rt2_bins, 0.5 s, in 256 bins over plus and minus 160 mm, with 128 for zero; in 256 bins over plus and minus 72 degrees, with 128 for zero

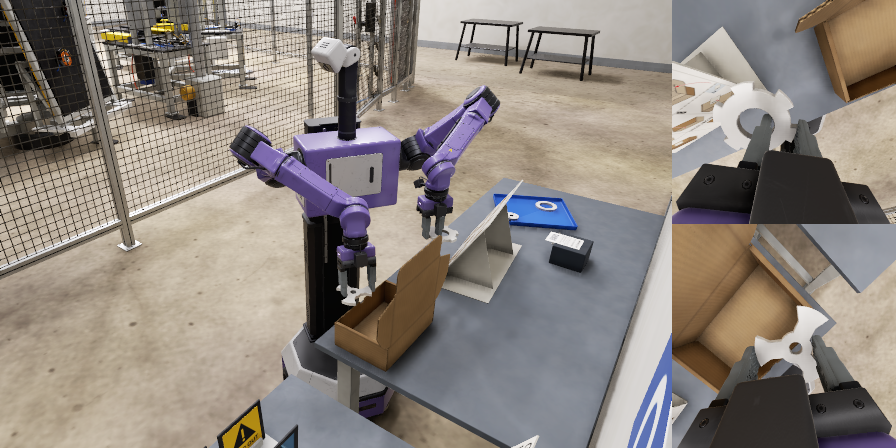R 532 -136 945, 22 -1 -98, -2 -100 1, 69. L 410 149 1002, 0 0 -100, -6 -100 0, 31. Base. Camera 1548 -538 1733, -84 28 -47, 32 95 0

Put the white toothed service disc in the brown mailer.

0 149 150 46 128 129 132 94 128 128 128 128 128 128 196 128 128 128
